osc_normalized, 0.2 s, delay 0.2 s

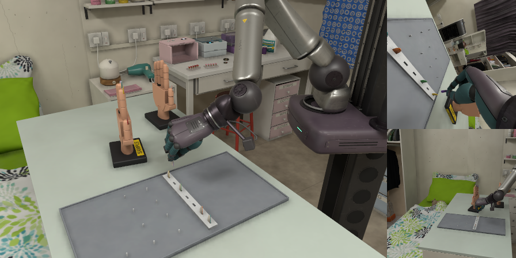R 533 233 91, 41 -37 -83, 83 54 16, 0, tips 15 42 124, 16 53 126, 6 43 65, -9 41 58, -21 40 53. Base. Camera 503 921 528, -3 -89 -46, -100 3 0

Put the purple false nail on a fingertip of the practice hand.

[0.031, -0.259, 0.184, 0.000, 0.000, 0.000, 1.00, 0.000, 0.000, 0.000, 0.000, 0.000, 0.000, 0.000, 0.007, -0.003, 0.003, 0.011, -0.004, -0.002, 0.006, -0.004, 0.000, 0.000, 0.000]
